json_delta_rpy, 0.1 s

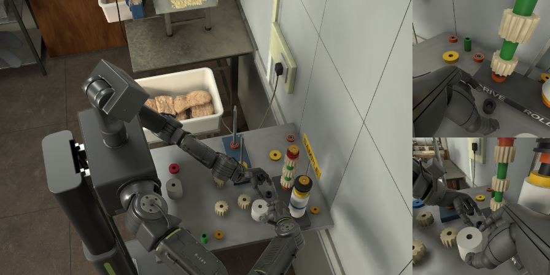R 444 -178 101, -40 49 -77, 77 64 1, 27, tips 13 12 104, 13 66 105, 5 37 62, -8 34 55, -18 32 50. L 493 -68 39, 33 -60 -73, -75 -63 19, 35, tips 13 -6 104, 13 -72 106, 5 -37 63, -8 -34 55, -18 -33 50. Base. Camera 91 -784 1476, 16 57 -81, 95 -32 -4

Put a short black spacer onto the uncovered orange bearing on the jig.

{"right": {"grip": 0.34}, "left": {"position": {"x": 0.1, "y": 0.0, "z": -0.3}}}
